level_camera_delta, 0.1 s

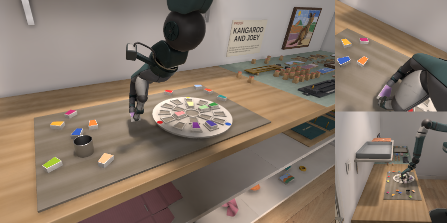R -74 249 448, -23 95 -21, -40 11 91, 15, tips 15 26 125, 15 66 126, 7 44 67. Base. Camera 318, 2 48 88, 100 -4 0

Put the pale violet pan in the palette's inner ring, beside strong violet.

R569500526495518498486t501508498i501493498m500500501 B500500500
